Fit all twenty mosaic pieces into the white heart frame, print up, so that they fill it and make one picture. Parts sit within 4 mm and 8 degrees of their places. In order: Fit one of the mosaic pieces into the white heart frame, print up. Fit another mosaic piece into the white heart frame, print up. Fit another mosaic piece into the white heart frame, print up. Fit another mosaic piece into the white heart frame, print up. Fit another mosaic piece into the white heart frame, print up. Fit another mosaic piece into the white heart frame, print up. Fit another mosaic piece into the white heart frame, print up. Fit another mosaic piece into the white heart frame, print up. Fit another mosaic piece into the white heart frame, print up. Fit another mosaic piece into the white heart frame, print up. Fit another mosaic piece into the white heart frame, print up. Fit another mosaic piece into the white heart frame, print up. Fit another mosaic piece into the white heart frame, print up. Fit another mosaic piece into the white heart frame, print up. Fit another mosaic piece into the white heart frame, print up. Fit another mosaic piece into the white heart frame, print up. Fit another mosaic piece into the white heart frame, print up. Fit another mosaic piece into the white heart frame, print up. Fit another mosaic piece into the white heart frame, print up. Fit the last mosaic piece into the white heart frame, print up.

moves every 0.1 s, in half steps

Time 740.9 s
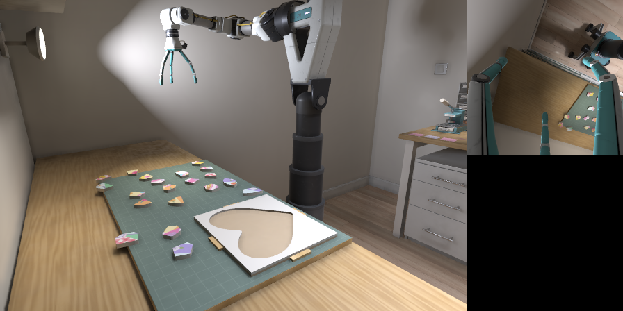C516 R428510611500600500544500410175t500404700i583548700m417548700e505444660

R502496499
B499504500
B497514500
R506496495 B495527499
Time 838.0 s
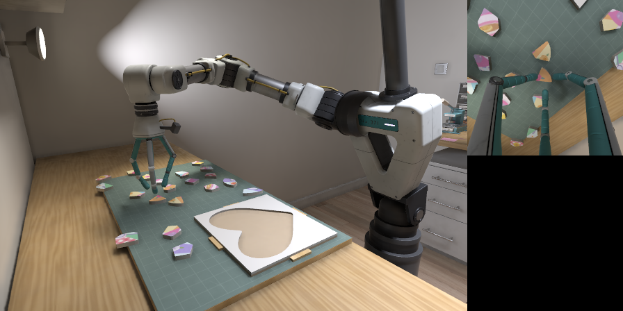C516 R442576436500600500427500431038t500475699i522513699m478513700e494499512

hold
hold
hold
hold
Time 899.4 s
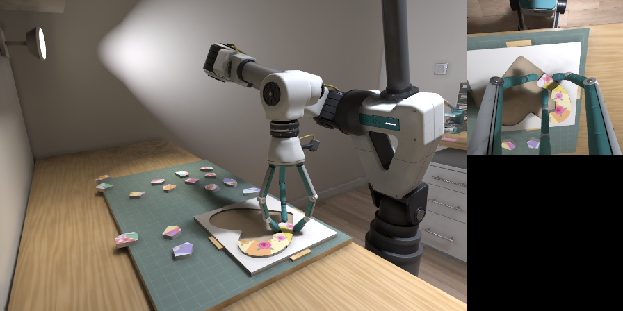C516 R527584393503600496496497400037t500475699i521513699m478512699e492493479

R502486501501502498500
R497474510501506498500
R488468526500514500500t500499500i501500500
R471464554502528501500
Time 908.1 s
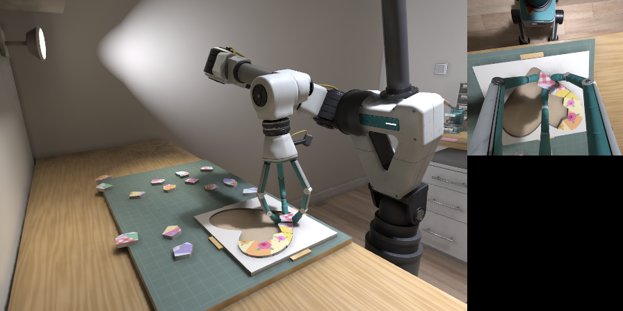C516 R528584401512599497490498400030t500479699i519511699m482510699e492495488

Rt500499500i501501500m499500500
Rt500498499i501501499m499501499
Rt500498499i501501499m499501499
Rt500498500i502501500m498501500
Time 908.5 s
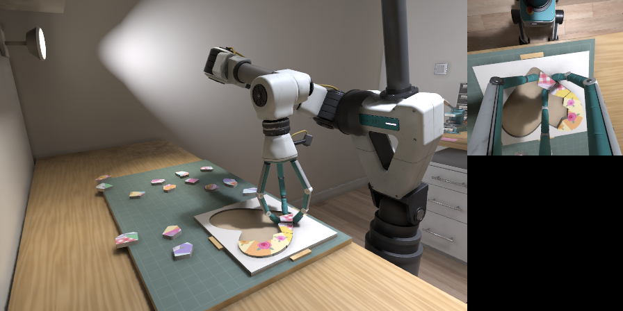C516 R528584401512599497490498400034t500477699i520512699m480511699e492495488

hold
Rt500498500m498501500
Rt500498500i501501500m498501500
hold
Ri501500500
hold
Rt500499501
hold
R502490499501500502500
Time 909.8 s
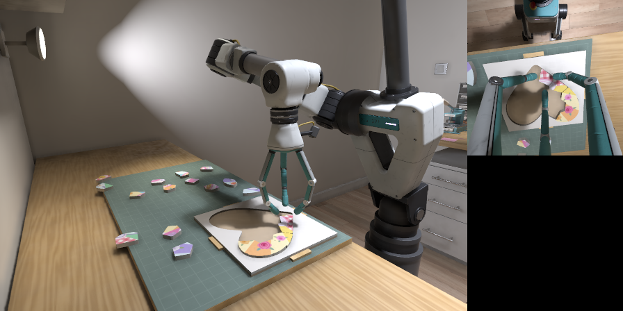C516 R528578401504600499490499400040t500473700i523513699m477513699e494489486

R505472497
R502488499501500504500
hold
hold
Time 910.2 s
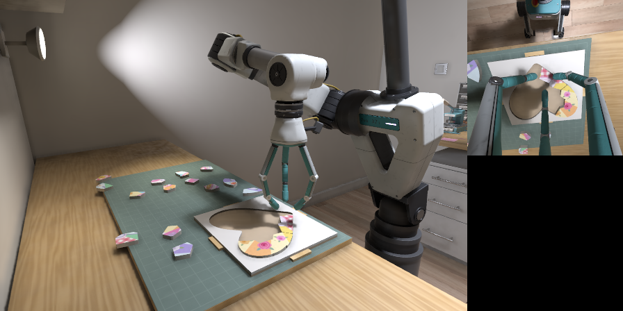C516 R528575401500600500490500400040t500473700i523513699m477513699e496485485

hold
B500497500
B501487500
B503472500
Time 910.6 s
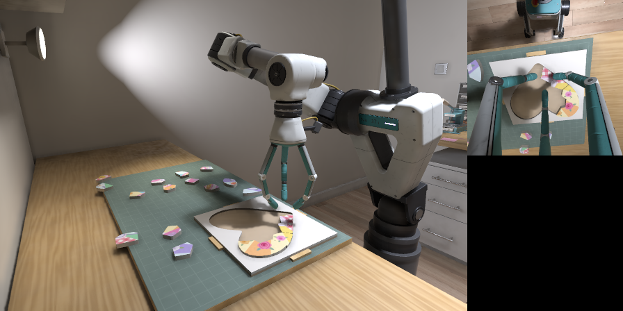C516 R527575403499600500490500400040t500473700i523513699m477513699e495485487

B505458500
B506448500
B506442499
B506441499
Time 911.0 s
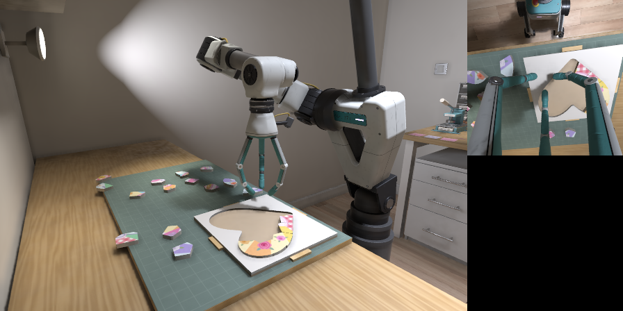C516 R514575425500600500490500400040t500473700i523513699m477513699e483486507

B506444500
B506450500
B505460500
B503471499
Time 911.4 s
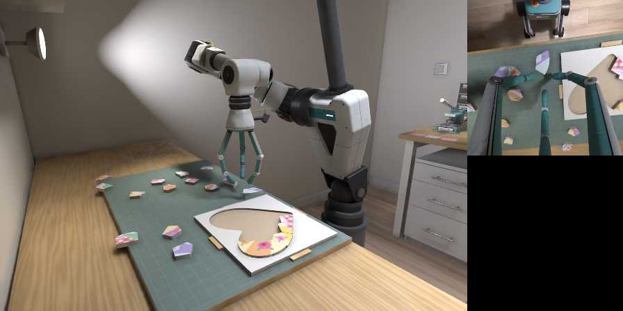C516 R503575442500600499490499400040t500473700i523513699m477513699e472485525

B502484499
hold
hold
hold
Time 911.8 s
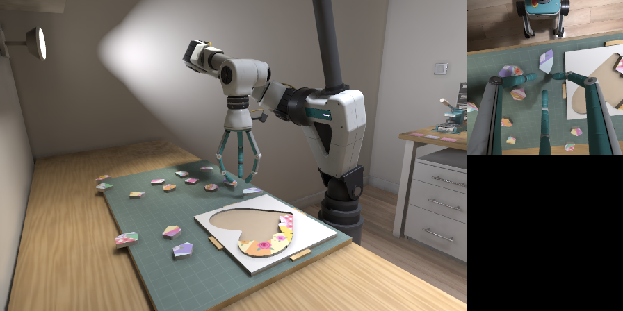C516 R502575444500600500490500400040t500473700i523513699m477513699e470485526

hold
hold
R491498508 B500500500
R481498509
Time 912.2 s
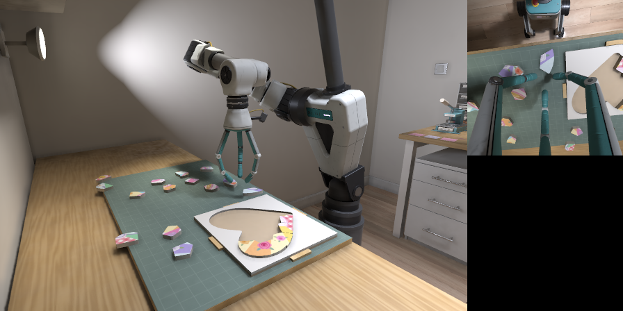C516 R501575444500600500490500400040t500473700i523513699m477513699e470485528

R452498514500502500500
R417498525500504500500
R381498539500506500500
R360498547500508500500e491540583
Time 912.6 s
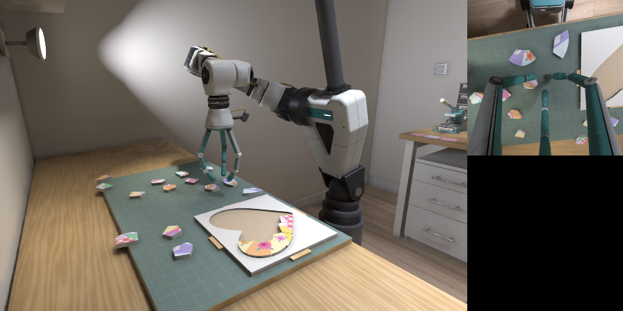C516 R488575448500600499488500401040t500473700i523513699m477513699e468490537

R351498550500508500500e496538576
R349498550501508502500e498534566
R349500550501506502500e496538553
R347498549501506502500e494534540
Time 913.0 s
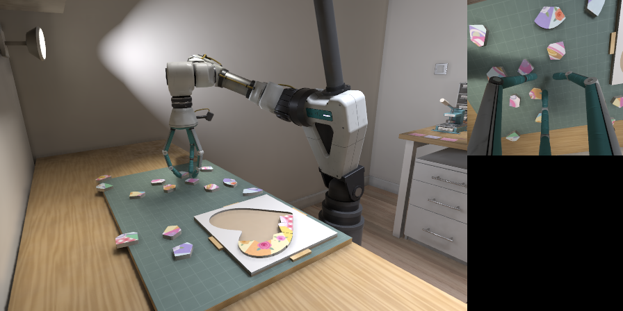C516 R462575457501600499484499401040t500473700i523513699m477513699e467496549

R346498551501508502500e494528532
R347498549501508502500e495526517
R347498549501508502500e493524504
R347498549499508502500e489526495
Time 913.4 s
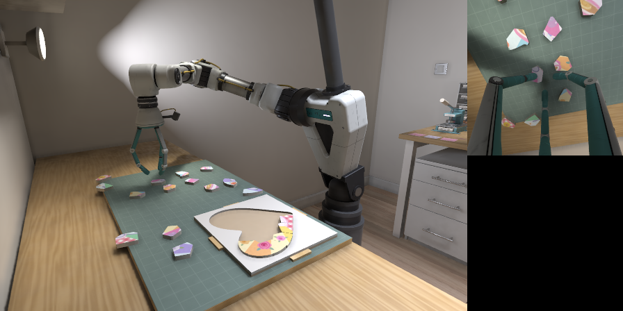C516 R431575467501600500479500402040t500473700i523513699m477513699e467501552

R346496551499508502500e488522484
R348500552501508502500
R349504550501506502500
R351506549501506502500
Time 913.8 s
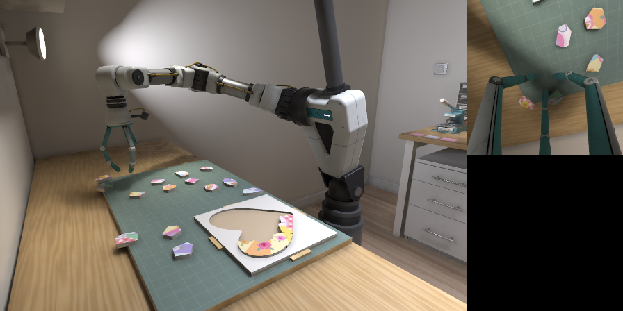C516 R403575477501600499474500403040t500473700i523513699m477513699e464504548

R361510543501506504500
R382510537501506504500e480526421
R419510525
R452504514
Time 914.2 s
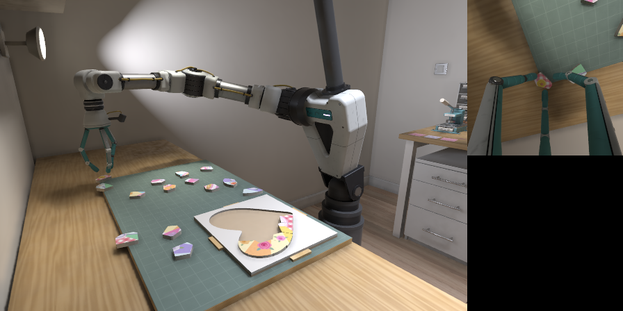C516 R384578483501600499471500404040t500473700i523513699m477513699e461509536

R479502506499502502500
hold
R502498499
hold
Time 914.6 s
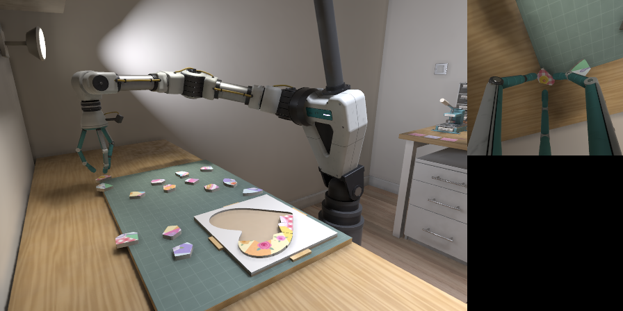C516 R382578484501600499471499404040t500473700i523513699m477513699e461509534

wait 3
R504496499
hold
hold
R503506505
R503518509
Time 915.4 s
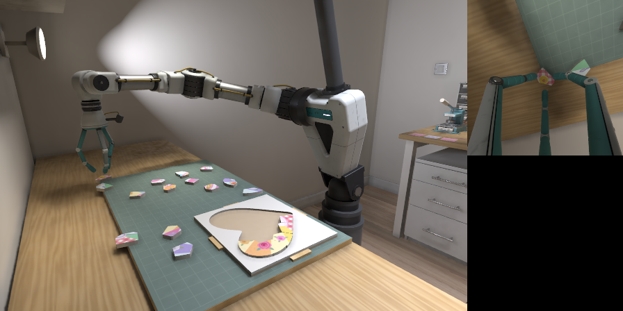C516 R382578484500600499471499404040t500473700i523513699m477513699e461509534

R503528509
R503530505
R504524501
R504518499
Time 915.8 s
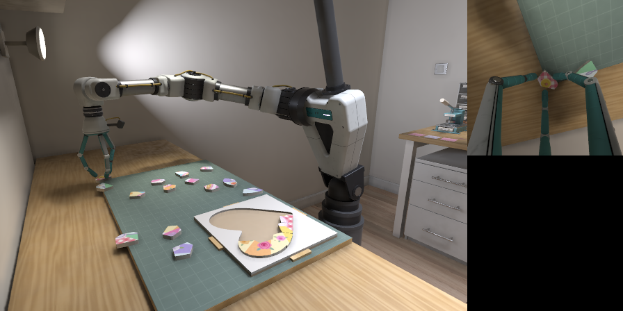C516 R382584485500600499471499404040t500473700i523513699m477513699e460512536

R504510499
hold
hold
Rt500503500i498499501m502500501
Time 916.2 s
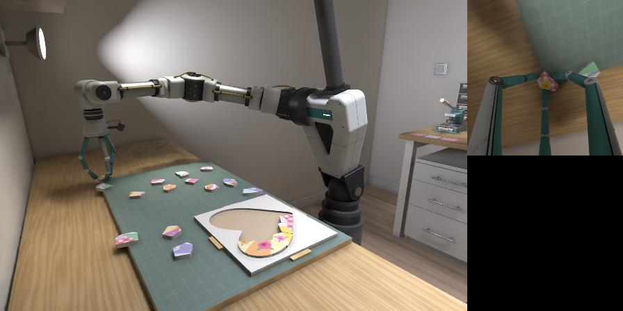C516 R382585485500600499471499404039t500473700i522513699m477513699e460513536

Rt500506500i496498501m503498501
Rt500506500i496498500m504498500
Rt500506500i494497500m505497500
Rt500503499i496497499m504498499
Rt500506498i491494497m509495497
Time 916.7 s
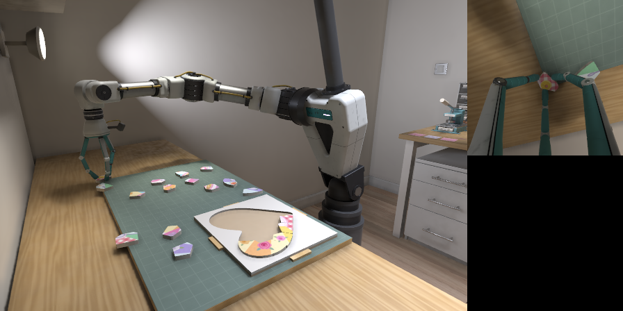C516 R382585485500600499471499404032t500479700i520511701m480512700e460513536

Rt500509497i488493495m512493496
hold
hold
R504490499
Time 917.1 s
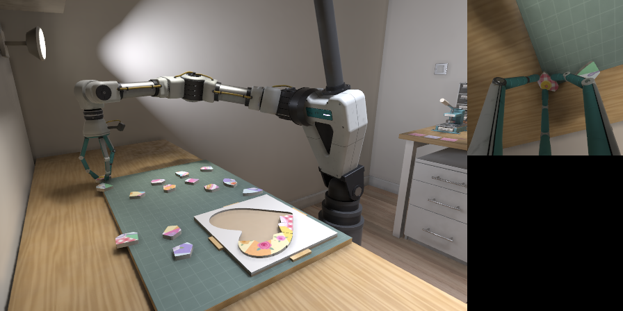C516 R382585485500600499471499404030t500480699i519510699m480511700e460513536

R505482497
R514468494500498500500
R531460487499492502500e502480507
R561456471499480502500e510472528
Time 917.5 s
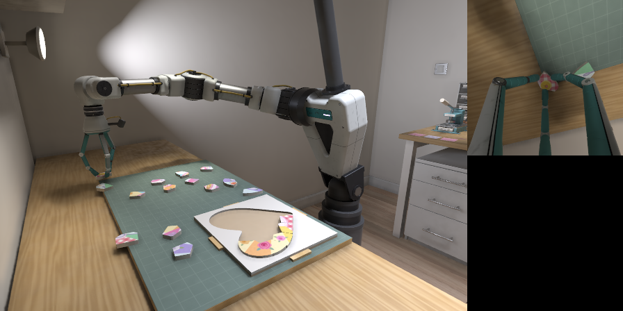C516 R383581484500600499472499404030t500480699i519510699m480511700e461511537

R591458455499468502500e514472542
R616468442498458501500e514480548
R631482434497454503500e512486543
R638490431497450503500i488495497e510488535
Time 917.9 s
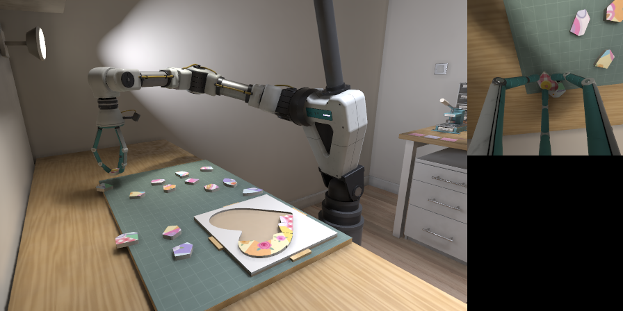C516 R401576475498600498494498400030t500480699i519510699m480511700e463506546

R641494430497450503500
R639496428498450501500
R639498430498450501500
R639498430498450501500e500492492
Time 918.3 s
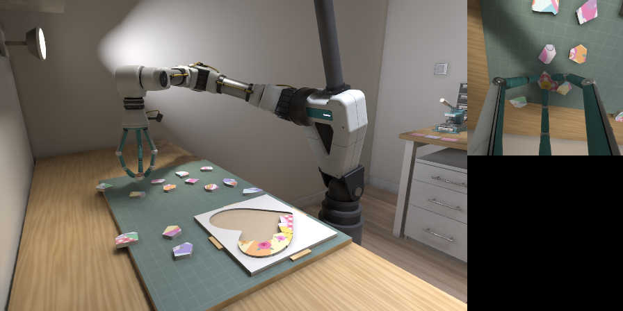C516 R422576464497600496521497402030t500480699i519511700m480511700e465504549

R639498430497450503500e500488481
R639498430497450503500e498488472
R639498430499450504500e496488465
R639498430499450504500e495488455
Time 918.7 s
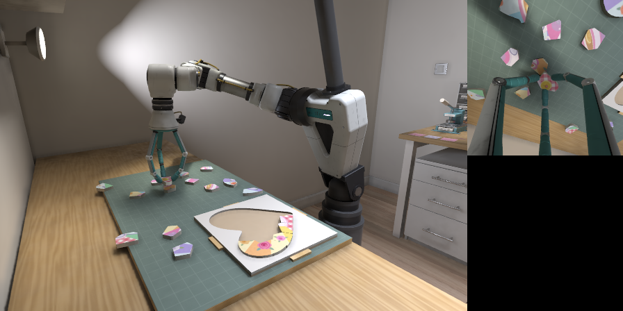C516 R446576451496600494550497413030t500480699i519511700m480511700e465501545

R639498430499450504500e495490442
R639496428499450504500e498484432
R641498430499450504500e499484429
R639500430498450506500e502486419
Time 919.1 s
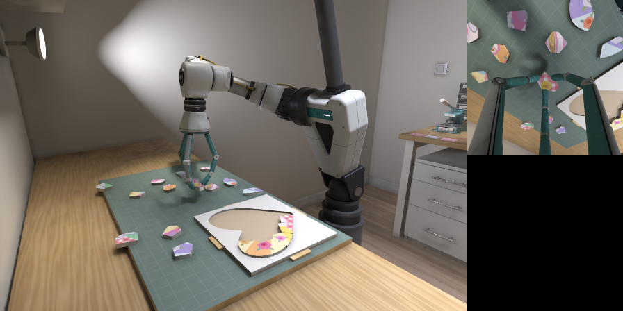C516 R470575438494600492574499432030t500480699i519511700m480511700e464497533

R639500430498452506500e504488411
R639498430498452506500e511484403
R639500430500450506500e515486396
R639504430500450506500e521490389
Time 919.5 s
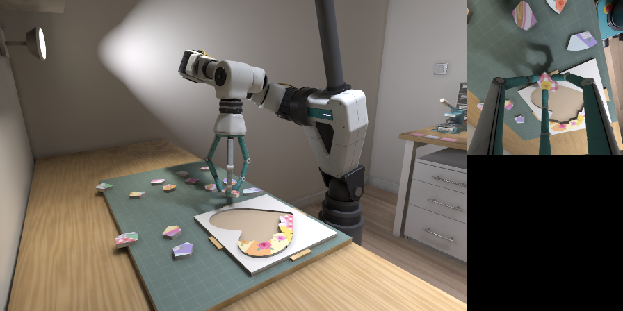C516 R496576424493599489592502460030t500480699i519511700m480511700e466494515

R636508431500452506500e529494384
R626512436498456506500e532496395
R609514444499460504500
R579510461499472504500t500507498m512495496
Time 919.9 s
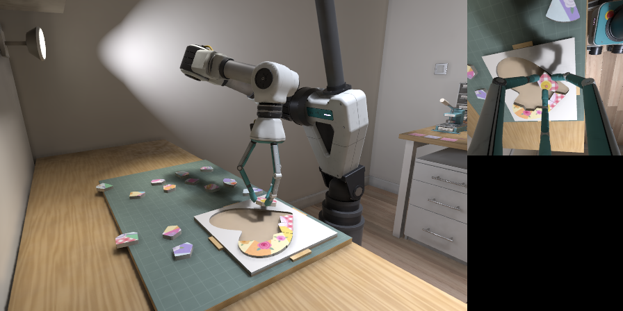C516 R516577413492599488599506484030t500480699i519511700m480511700e472492495

R549510477499484502500
hold
R507502496
R504498499
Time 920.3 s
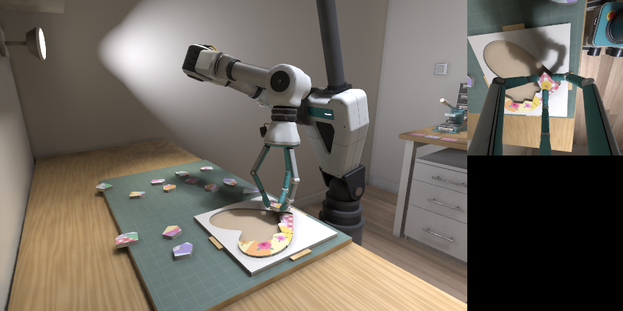C516 R524579409492599487600507494030t500480699i519511700m481512700e474492489

R502498499500498500500
hold
hold
hold
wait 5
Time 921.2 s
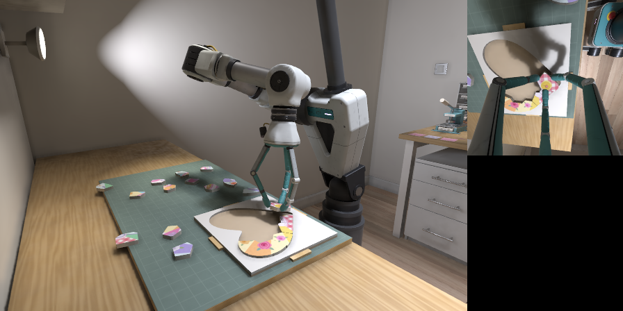C516 R524579409492599487600507495030t500480699i519511700m481512700e474493489

R504500501502502499500
R505502504504502499500
R505504504
R504506501
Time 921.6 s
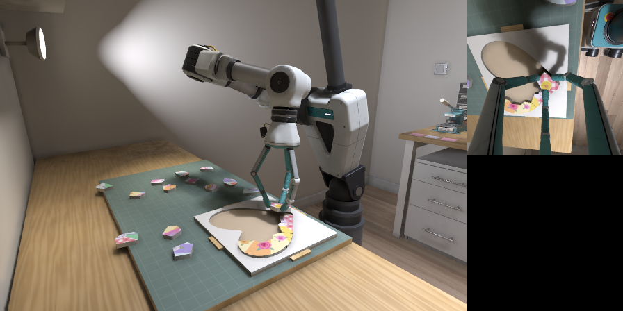C516 R524580409493599489600507494030t500480699i519511700m481512700e474493489

R502508499
R502508499
R502510499
R502510501
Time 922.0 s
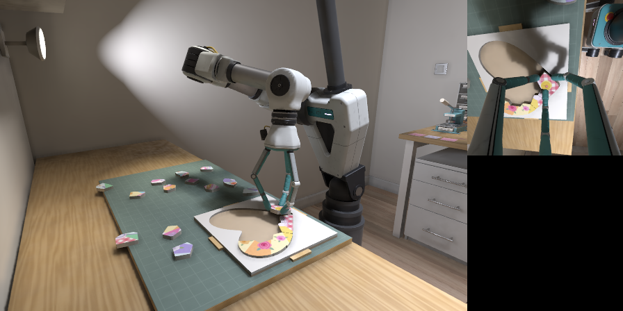C516 R524581409493599489600507494030t500480699i519511700m481512700e474494488

R506508500
R511502499
R511500499
Rt500505499i490496497m509495497
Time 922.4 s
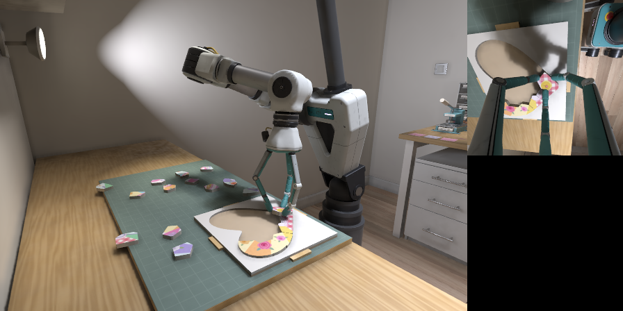C516 R525582409493599489600507494030t500480699i519511700m481512700e474494488

Rt500502499i496498499m504498499
R502498499t500499500i501500500m500501500
Rt500499500i501501500m499501500
Rt500498500i501501500m499501500
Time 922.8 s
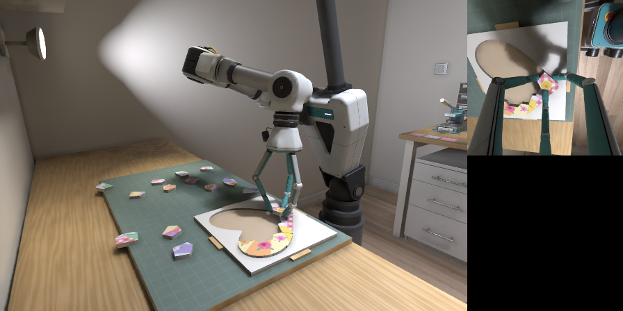C516 R525582409493599489600507494034t500478699i521512700m479513700e474494487

Rt500498500i502501500m498501500
Rt500498500
Rt500498500
Rm500499500
hold
Ri500500499
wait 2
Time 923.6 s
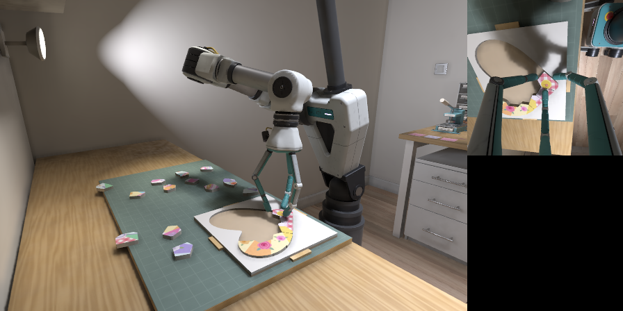C516 R525582409493599489600507494038t500475699i522513699m478513700e474494487

hold
hold
R502500499
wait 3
R502494501
R500488500
R491480503501504498500
R474472509501512498500t500497500i502501500m498501499
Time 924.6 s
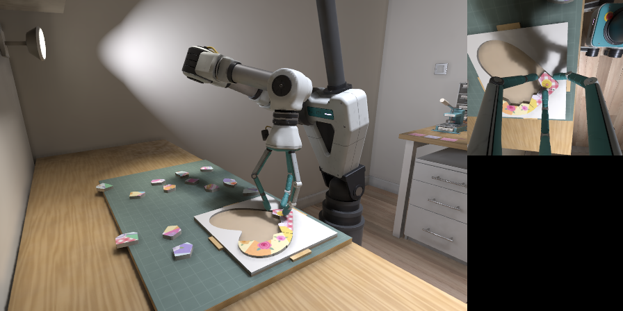C516 R525581410493599489600506494038t500475699i522513699m478513700e474494488

R440470519501526496500
R409472531502538494500m498501500e470496579
R381480541500550492500e466500598
R364486546500558492500
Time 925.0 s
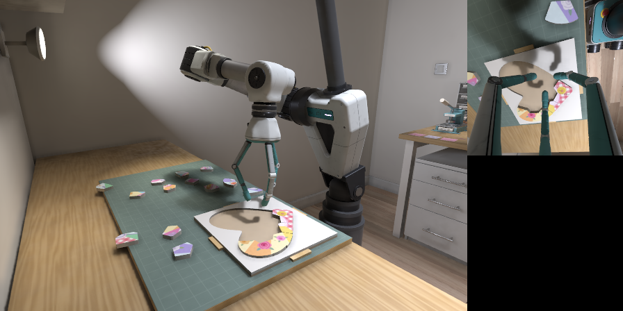C516 R511577414494599491596503474043t500472699i524514699m475514699e470493500

R358492548502560494500
R357496550504562495500
R356500548504562495500e481516582
R356500548502562494500e487516571
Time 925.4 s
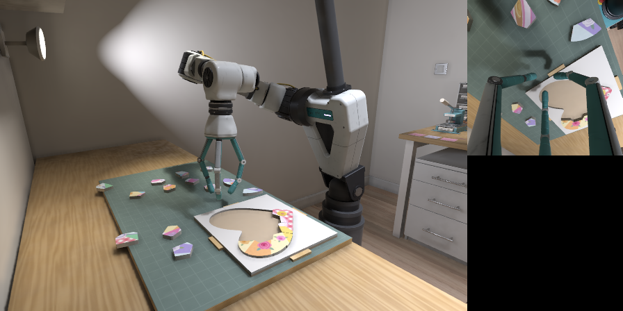C516 R485576424496600493580499440043t500472699i524514699m475514699e465495517

R358498548504562495500e489516564
R358498548504562495500e491516556
R356498548503562497500
R358498548503562497500
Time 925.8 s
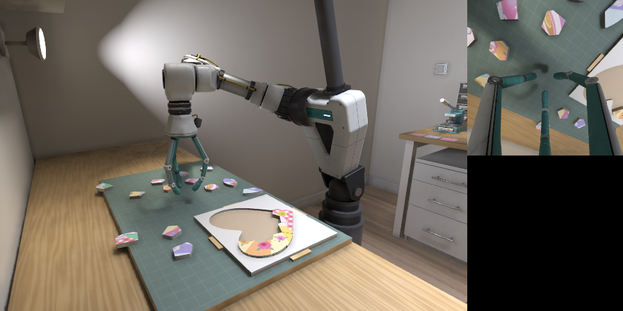C516 R460576433498600496552497415043t500472699i524514699m475514699e464498527

R358502548505562497500
R358504548505560497500e495516511
R369506544504556499500
R388506539504548501500
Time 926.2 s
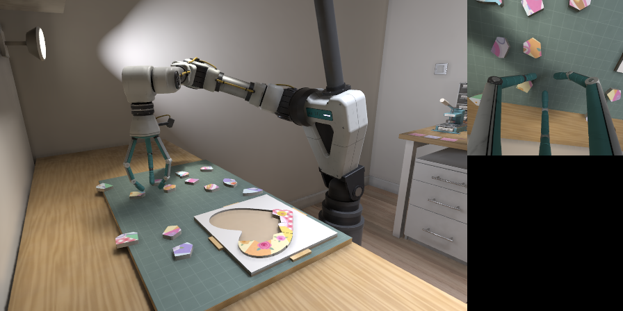C516 R438577441500600499522499403043t500472699i524514699m475514699e463500530

R423506527502534501500
R454504515502520501500
R481500507
hold
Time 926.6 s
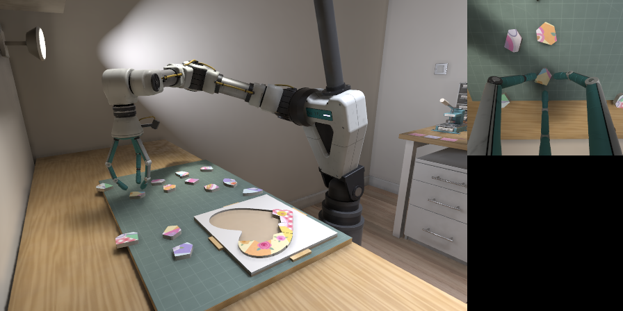C516 R424578446501600500502500400043t500472699i524514699m475514699e462502529

hold
R502498499
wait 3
R502508499
R502518499
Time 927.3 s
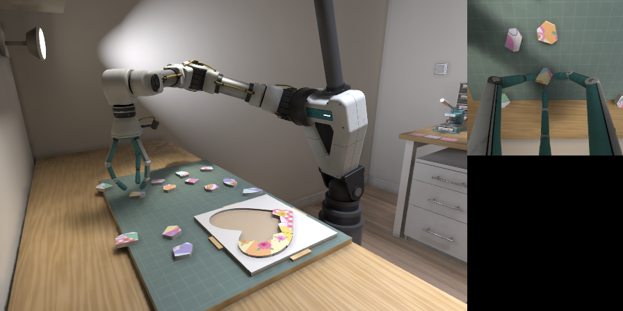C516 R423579446500600500502500400043t500472699i524514699m475514699e462502529

R502528499500502500500
R502532499e496514499
R504528499
R504518499
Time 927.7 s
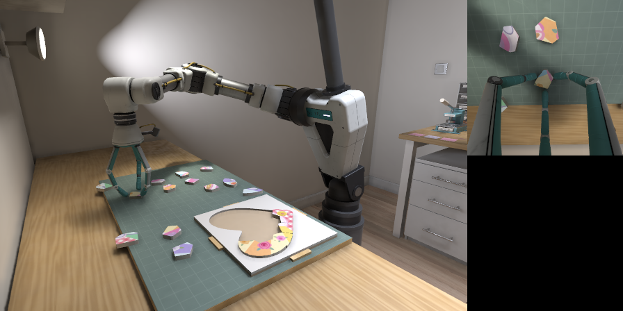C516 R423584446500600500501500400043t500472699i524514699m475514699e462504529

R502510499
R502504501
hold
hold
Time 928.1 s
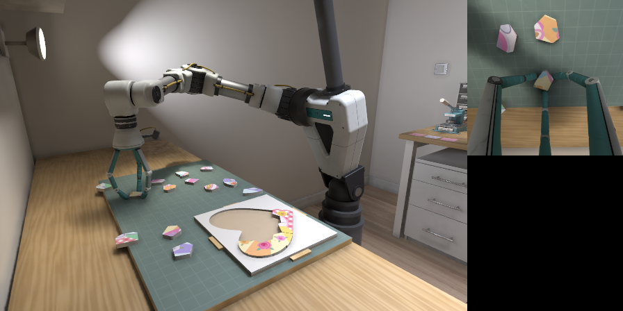C516 R424586446500600500501500400043t500472699i524514699m475514699e461505529

Rt500505500i496498500m504498500
hold
Rt500505500i496498500m504498500
Rt500501500i499499500m501499500
Rt500504499i494496498m507496498
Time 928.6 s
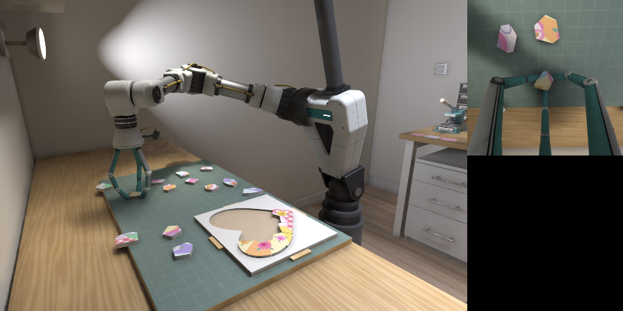C516 R424586446500600500501500400036t500476700i522513700m478513700e461505530

Rt500508497i489493496m511493496
hold
Rt500507498i490495497m510494497
Rm510495497
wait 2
R502490499
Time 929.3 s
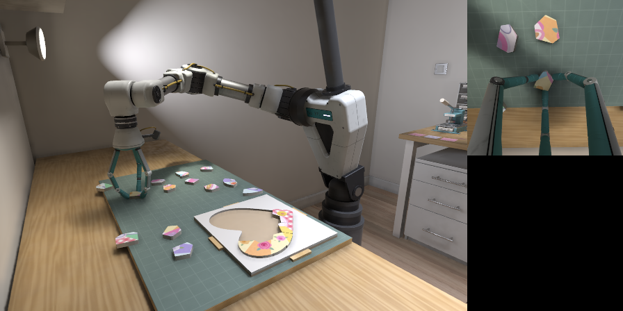C516 R424586446500600500501500400034t500478699i521512699m479512699e461505530

R505480497
R512468493500494500500
R526458483499488502500
R553456464498476501500
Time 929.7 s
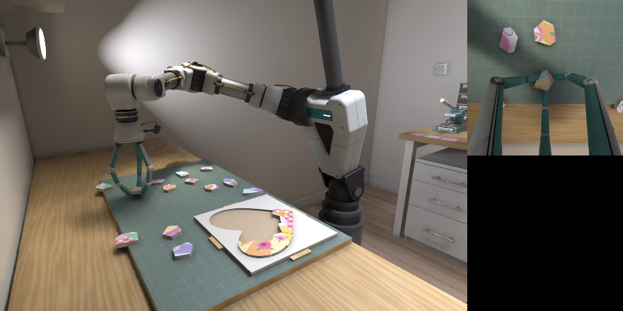C516 R426581444500600500506500400034t500478699i521512699m479512699e462503529

R578458444496464501500e505484476
R601470429494454498500e506484468
R613480419494448498500e506486460
R618492417494446500500
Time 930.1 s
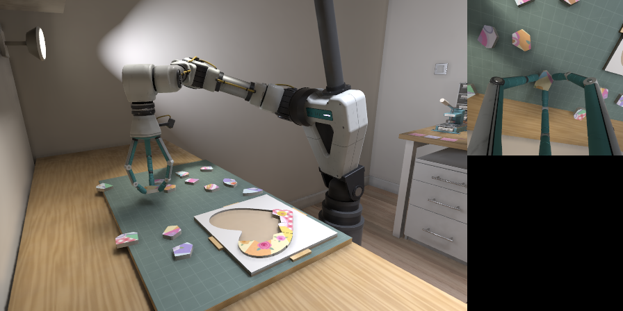C516 R443576431501600497533497406034t500478699i521512699m479512699e463500524

R620496415494444500500
R622498416493444502500
R620498415493444502500e506504439
R620498415491446501500e510500432
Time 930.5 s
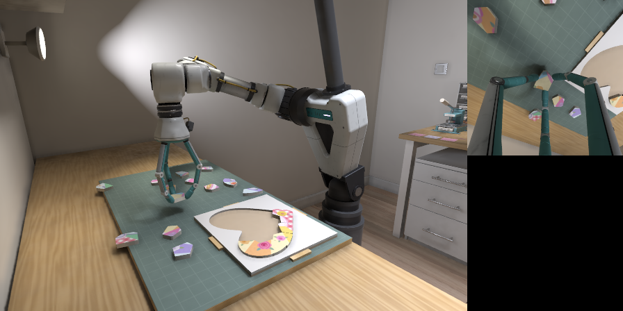C516 R463576416501600493563494422034t500478699i521512699m479512699e464500514

R620498415491446501500e513500429
R620500415493444502500
R620500415493444504500
R620504415493444504500e523510417
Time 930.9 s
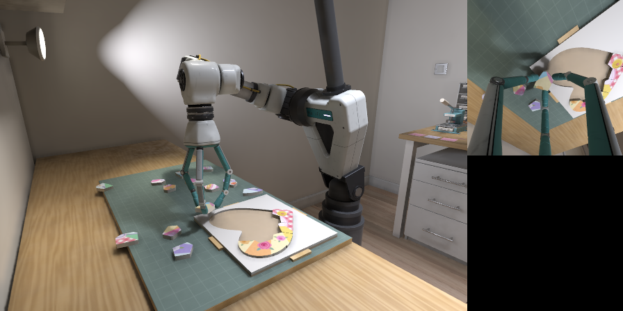C516 R481576402502599490583493444034t500478699i521512699m479512699e467500500

R619510417491446503500
R609514425492450506500
R593518434493458504500
R567514452495470503500i489496497
